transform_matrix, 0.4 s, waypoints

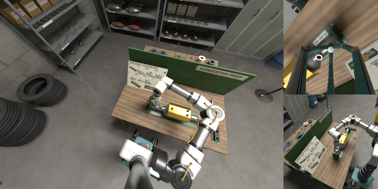R 455 52 136, 0 -1 -100, 91 41 0, 18, tips 0 -15 199, 14 7 199, -13 8 199. Base. Camera 98 21 990, 41 19 -89, 41 -91 0
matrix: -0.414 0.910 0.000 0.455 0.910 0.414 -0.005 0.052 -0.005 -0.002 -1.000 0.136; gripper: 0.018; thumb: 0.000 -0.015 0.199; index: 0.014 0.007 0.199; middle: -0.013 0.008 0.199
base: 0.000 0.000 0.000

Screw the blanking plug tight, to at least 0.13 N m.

matrix: 0.530 0.848 -0.005 0.455 0.848 -0.530 -0.001 0.052 -0.003 -0.004 -1.000 0.136; gripper: 0.003; thumb: 0.000 -0.009 0.197; index: 0.004 0.004 0.196; middle: -0.005 0.002 0.196
